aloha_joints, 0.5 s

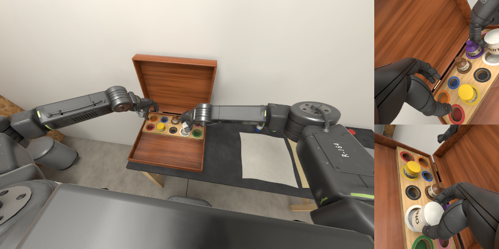R joints 77 19 -104 98 -134 47 -128, 488 65 940, -1 -1 -100, 70 71 -1, 39, tips 13 12 104, 20 64 105, 6 64 105, -9 36 47, -18 35 43. L joints 61 69 -76 119 53 -52 39, 490 239 1001, 0 0 -100, -94 35 0, 50, tips 13 -8 105, 20 -70 105, 5 -70 105, -9 -34 55, -18 -33 50. Torso joints 819. Base. Head 8 55. Camera 126 13 1478, 56 8 -82, 14 -99 0
[1.071, 1.202, -1.330, 2.084, 0.918, -0.916, 0.674, 0.61, 0.013, -0.008, 0.105, 0.020, -0.070, 0.105, 0.005, -0.070, 0.105, -0.009, -0.034, 0.055, -0.018, -0.033, 0.050, 1.350, 0.333, -1.815, 1.705, -2.340, 0.827, -2.240, 0.49, 0.013, 0.012, 0.104, 0.020, 0.064, 0.105, 0.006, 0.064, 0.105, -0.009, 0.036, 0.047, -0.018, 0.035, 0.043, 0.819, 0.000, 0.000, 0.000, 0.141, 0.961]

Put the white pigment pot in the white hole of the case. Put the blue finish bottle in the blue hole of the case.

[1.071, 1.204, -1.330, 2.086, 0.920, -0.916, 0.673, 0.62, 0.013, -0.008, 0.104, 0.020, -0.071, 0.105, 0.005, -0.071, 0.105, -0.009, -0.034, 0.055, -0.018, -0.033, 0.049, 1.309, 0.283, -1.822, 1.622, -2.371, 0.794, -2.240, 0.30, 0.014, 0.031, 0.101, 0.019, 0.053, 0.104, 0.005, 0.054, 0.102, -0.009, 0.036, 0.047, -0.018, 0.035, 0.043, 0.819, 0.000, 0.000, 0.000, 0.140, 0.960]
